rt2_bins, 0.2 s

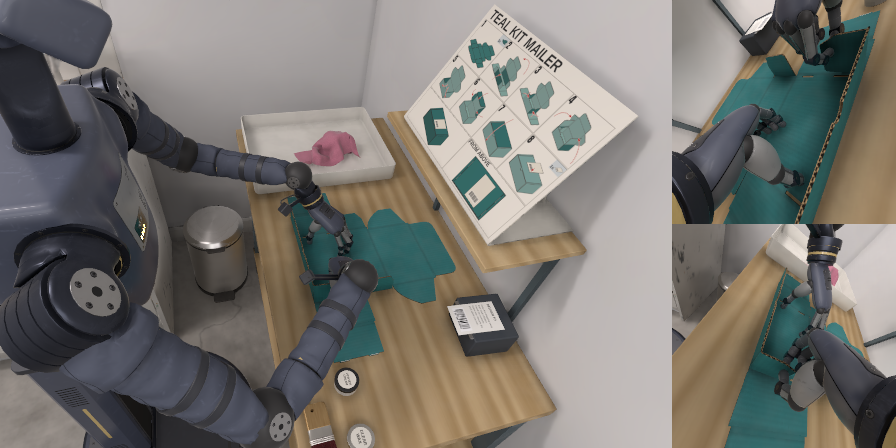R 485 6 45, -6 1 -100, 17 99 0, 0, tips 17 35 105, 20 51 107, 6 45 63, -10 43 56, -22 42 51. L 511 164 16, -3 -5 -100, -77 64 -1, 81, tips 15 3 124, 21 -92 126, 4 -95 124, -12 -95 122, -28 -94 107. Base. Camera 258 -550 920, 24 64 -73, 96 -27 9

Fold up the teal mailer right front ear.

0 128 128 128 128 128 128 250 128 126 129 127 130 128 128 128 128 128 128 128 128 128 128 128 128 128 128 128 128 81 128 128 128 128 128 128 128 128 128 128 128 128 128 128 128 128 128 128
